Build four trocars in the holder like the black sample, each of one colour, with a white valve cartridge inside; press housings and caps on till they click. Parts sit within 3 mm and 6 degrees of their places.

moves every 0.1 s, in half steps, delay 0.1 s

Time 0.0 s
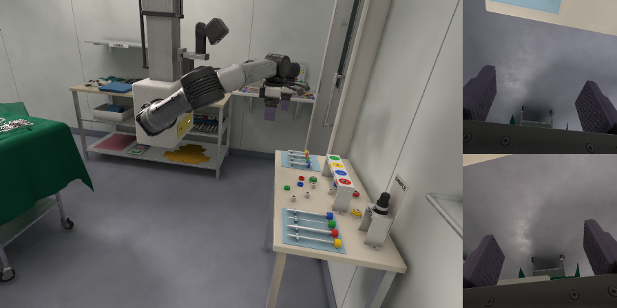C526 R538572494500600500482500402094e479539439 L571587584500600500482500402094e528554652

hold
B500501497
B500502491
B500504481
B500506471
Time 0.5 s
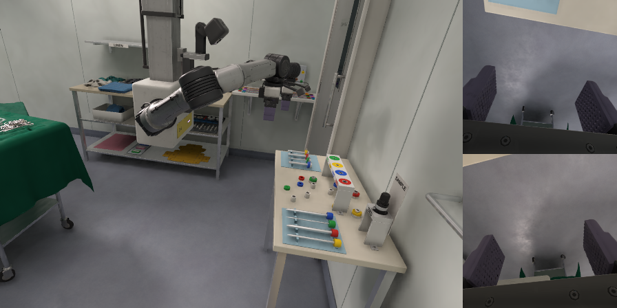C526 R537572493500600500481500402094e478539439 L572587582500600500481500402094e529554651

B500508462
B499510453
B499512445
B498514438
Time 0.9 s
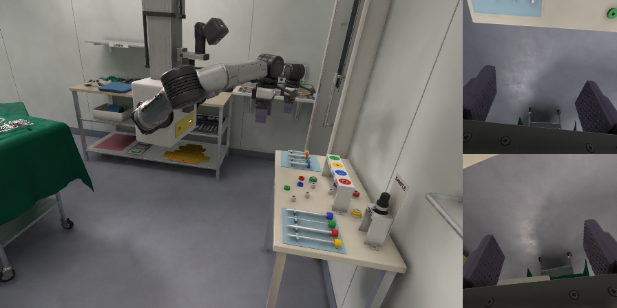C526 R529572484500600500469500405094e466539437 L574586568500600500469500405094e538554643

B497516431
B496517425
B496518421
B494519418
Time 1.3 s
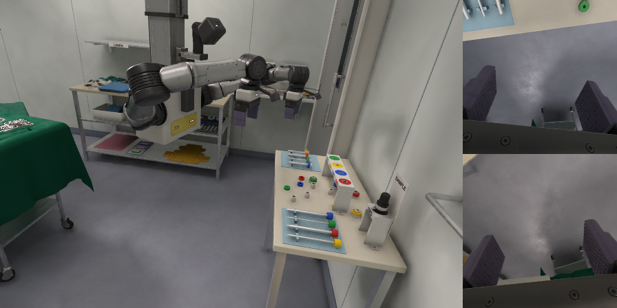C526 R512572472500600500451500413094e442539439 L573587546500600500451500413094e552554627

B492519415
B491519414
B491518414
B490517415
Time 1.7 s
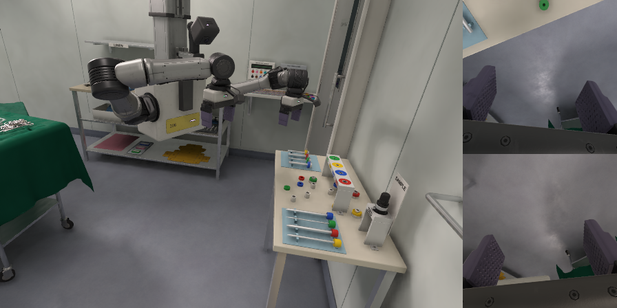C526 R487572463500600500431500427094e411539447 L564587520500600500431500427094e564554604

B489516418
B488514421
B488513425
B489511431
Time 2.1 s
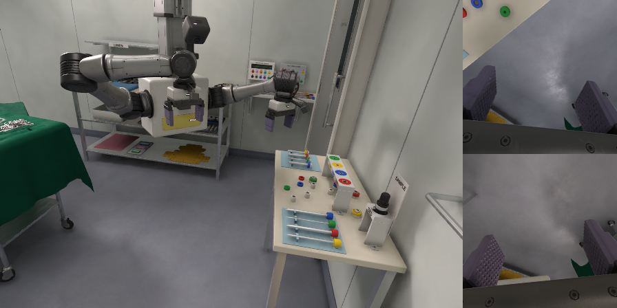C526 R460572461500600500416500445094e383539463 L548587498500600500416500445094e567554579

B489509438
B490507445
B492506453
B493505461
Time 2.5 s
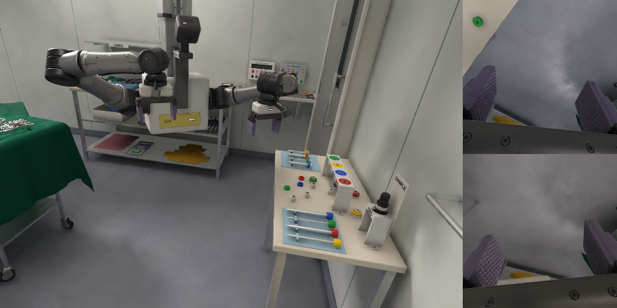C526 R438572463500600500408500461094e362539480 L531587485500600500408500461094e565554560

B495503471
B496502480
B498501490
hold
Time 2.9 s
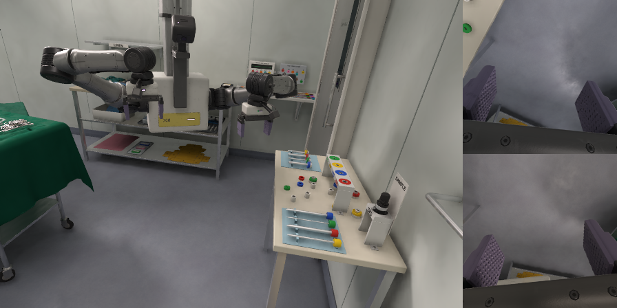C526 R429572465500600500405500467094e352539490 L524587480500600500405500467094e562554551

hold
hold
hold
L511508513500508500460
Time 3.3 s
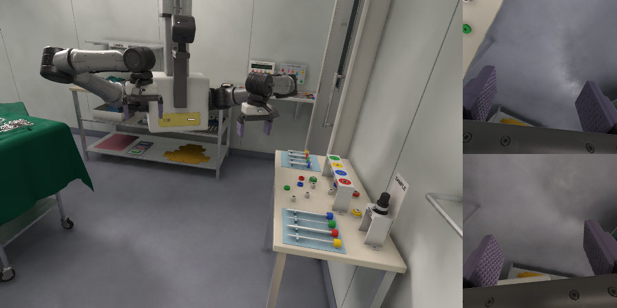C526 R429572465500600500405500468094e352539490 L523587480500600500405500468094e562554551

L529516527498516500460
L547524546496524500460
L556530557496532500500
L563534564498536500500
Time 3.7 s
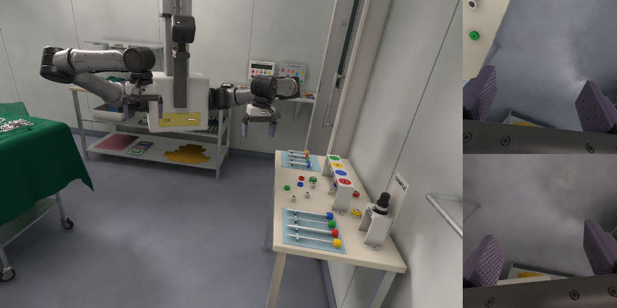C526 R429572465500600500405500468094e352539490 L530590487500600498402499481091e567557556

L565536566498538500460
L565536566496538500464e544532584
L565536566496538500500e539530587
L565534566496536500500e535534591
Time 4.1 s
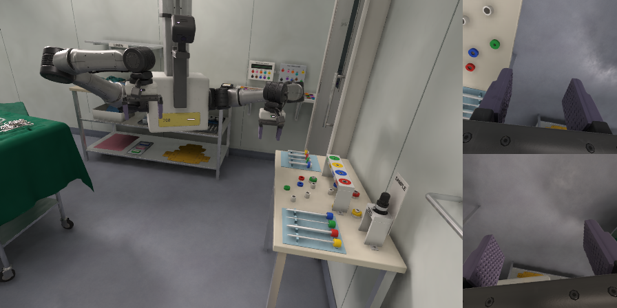C526 R429572465500600500405500468094e352539490 L543597500499600495400499508055e577564573

L565536566496536500500e529536588
L565536566494538501500
L565536566494538503500
L565536566494538503500
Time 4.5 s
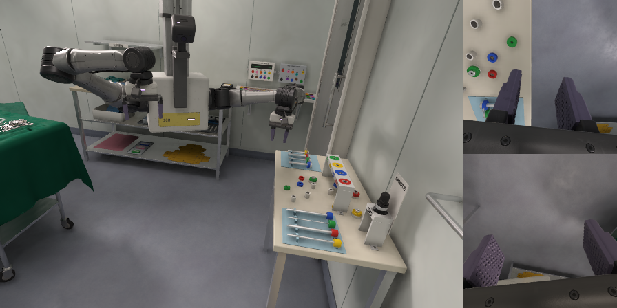C526 R429572465500600500405500468094e352539490 L556605514497600492406500534042e583572591

L563536566496538502500
L563536566496538502500
L563534566494538503500
L565534566494538505500
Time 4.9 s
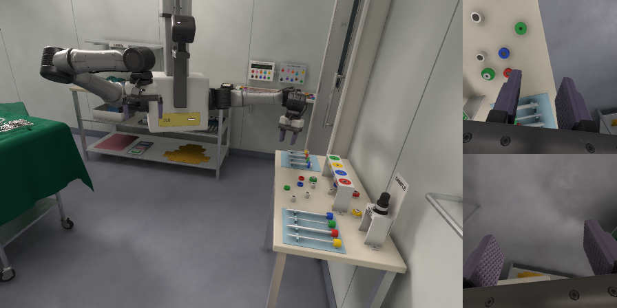C526 R429572465500600500405500468094e352539490 L569612527492599490418499558042e585579609

L565536566494538505500
L563536566494538505500
L563536566496538504500
L563534566497538506500
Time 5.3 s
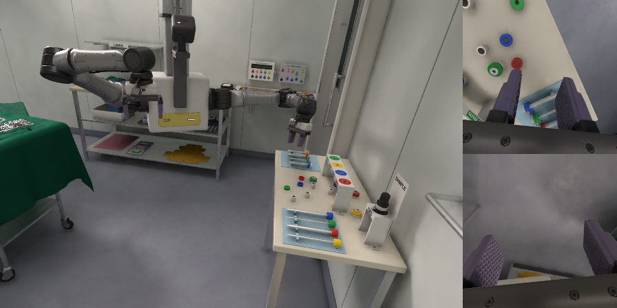C526 R429572465500600500405500468094e352539490 L582620541486598489437500578042e583585625

L563534566497538506500
L563536568497538506500
L561538566497538506500e485514534
L561540564497538506500e489512527
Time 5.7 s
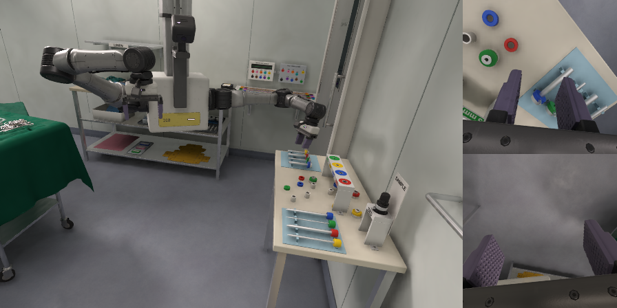C526 R429572465500600500405500468094e352539490 L595627555478597491460499592042e580587636

L558542563497538506500e492508519
L558546563499538508500e495506509
L556552561499538508500
L552554557499536508500
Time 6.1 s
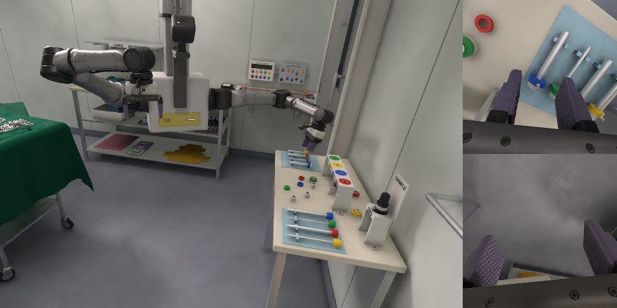C526 R429572465500600500405500468094e352539490 L607636568471596497486499599042e578589640

L547556554499534506500
L541550544501530506500
L534542537500526504500
L525532526500520504500
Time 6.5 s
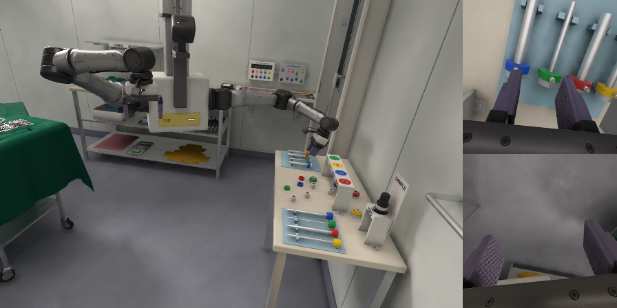C526 R429572466500600500405500468094e352539490 L616647579465594503509499600042e579589638

L518522520500514502500
L509512511
hold
hold
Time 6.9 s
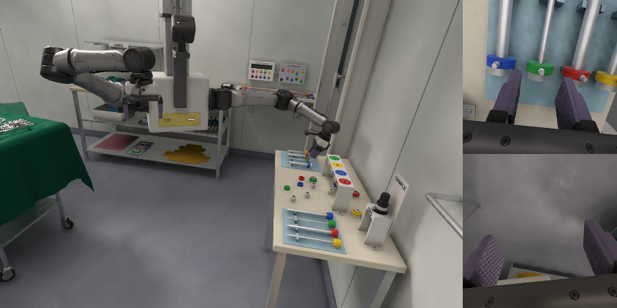C526 R429572465500600500405500468094e352539490 L620651582465593506517500599042e580589636

hold
L500514498
L500532500
L498542500
L498542502
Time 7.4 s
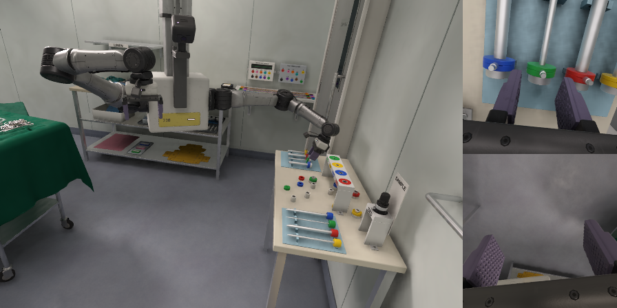C526 R429572465500600500405500468094e352539490 L620655582465593506517500599042e580589635

L498536502
L500528502
L500516500
hold
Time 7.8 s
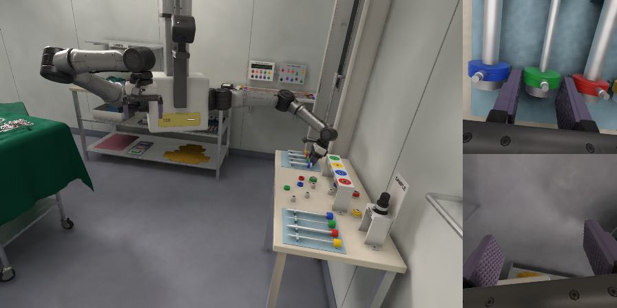C526 R429572465500600500405500468094e352539490 L619662582465593506517500599042e581589633

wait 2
L502498500498500500460
L500498500498500500460
L500500500500500500460
hold
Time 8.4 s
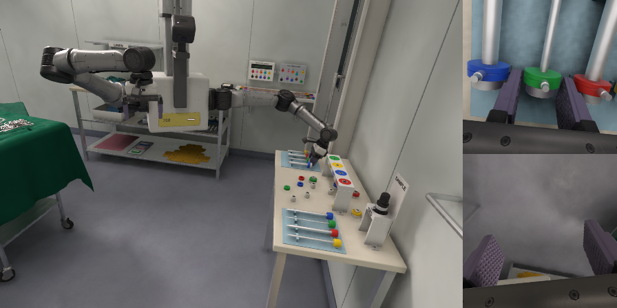C526 R429572465500600500405500468094e352539490 L619662582465593506517500599042e581589633

L500500500500500500461
L500500500
hold
hold
hold
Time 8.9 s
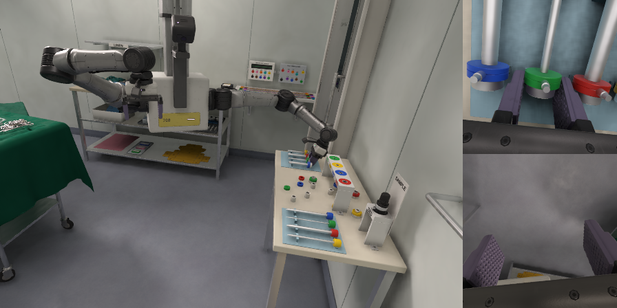C526 R429572465500600500405500468094e352539490 L619662582465593506517500599035e581589633

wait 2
L500478500
L500454498500500498500
L503430492499500490500
L507422485498500482500
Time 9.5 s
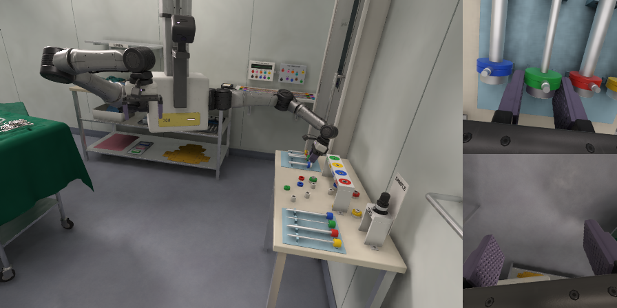C526 R429572465500600500405500468094e352539490 L619656582466594506517500599035e580589634

L510426479495500472500
L512438475493500467500e490504523
L513446473492500463500e492510519
L513446471494500462500
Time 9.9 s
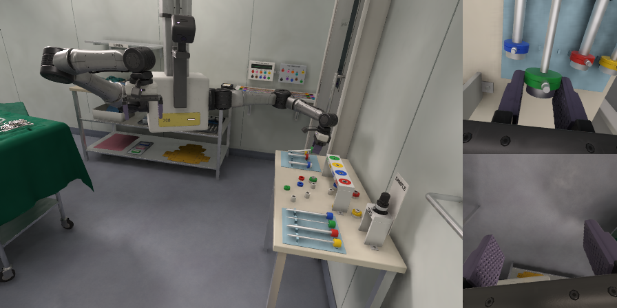C526 R429572465500600500405500468094e352539490 L621643578483598503517500599035e578589640

L513446471494500462500
L513444471494500462500
L513444473492500461500
L513444473492500461500
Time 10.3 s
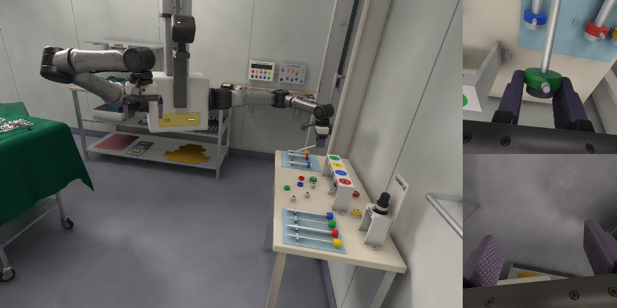C526 R429572465500600500405500468094e352539490 L624630572513599498517500599035e577590643

L513444473494500462500
L513442471494500462500
L513440471492500463500
L513442471492500463500
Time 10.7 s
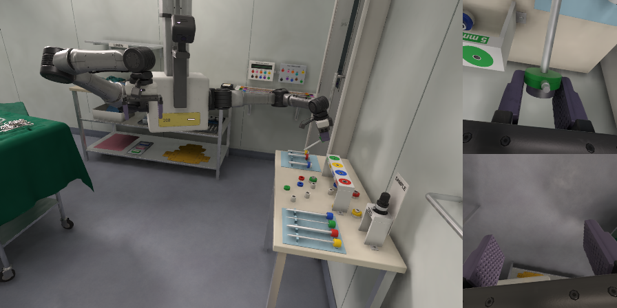C526 R429572465500600500405500468094e352539490 L627618566540591493517500599035e577589643

L513442471494500462500
L513444471494500460500
L513448469494500460500
L513454465494500462500
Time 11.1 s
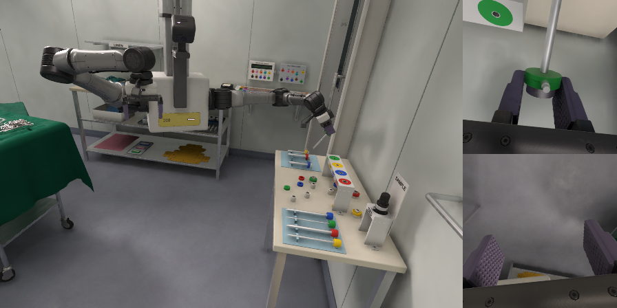C526 R429572465500600500405500468094e352539490 L630606560563577489517500599035e578588642

L514462456494500462500
L515470452492500463500
L515480448492502463500
L515488446494502462500
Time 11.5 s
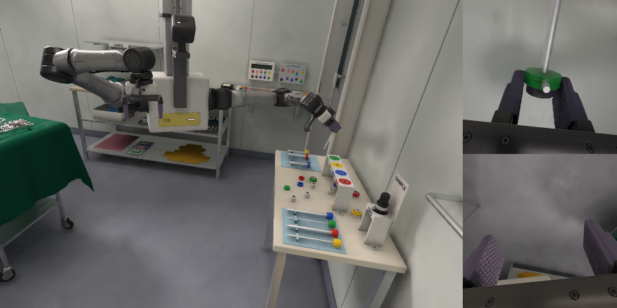C526 R429572465500600500405500468094e352539490 L633599551581557486517500599035e579587637

L513494450495500466500
L510500459495500474500
L507512473496500484500
L503520488499500492500
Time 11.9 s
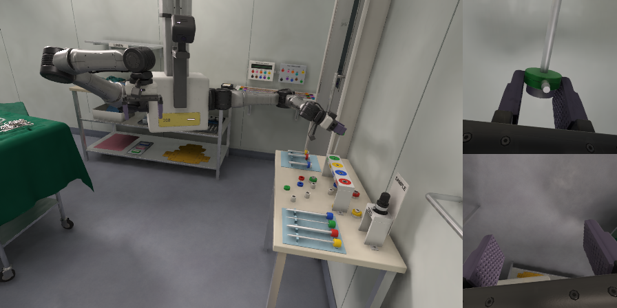C526 R429572465500600500405500468094e352539490 L635598542591539484517500599035e582586630

L502516498
L500508500
hold
hold
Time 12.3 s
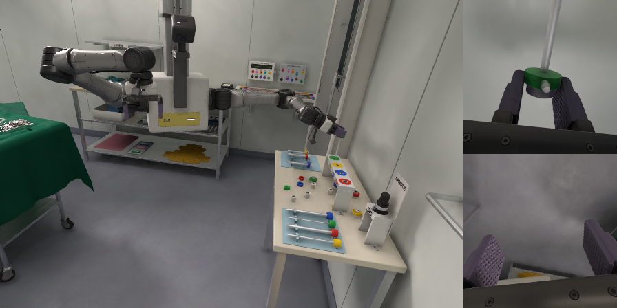C526 R429572465500600500405500468094e352539490 L636601540592536484517500599035e582586629

L498508502
L496518502
L496522500
L498518500
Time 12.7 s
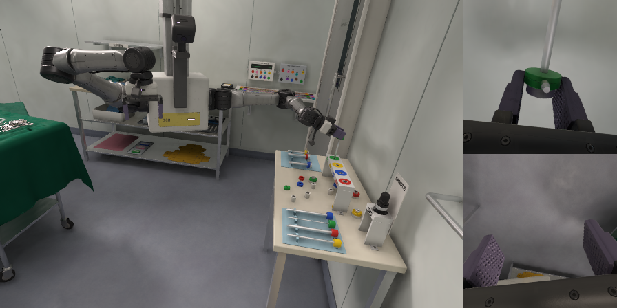C526 R429572465500600500405500468094e352539490 L635603541592536484517500599035e582586629

L500510500
L500504500
hold
hold
L500522500
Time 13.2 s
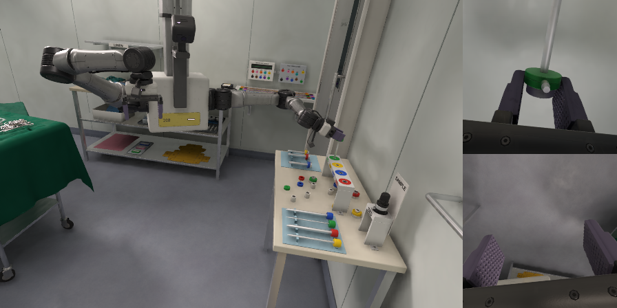C526 R429572465500600500405500468094e352539490 L635605541592536484517500599035e582586629

L500546500
L500568500
L500574500
L500574500
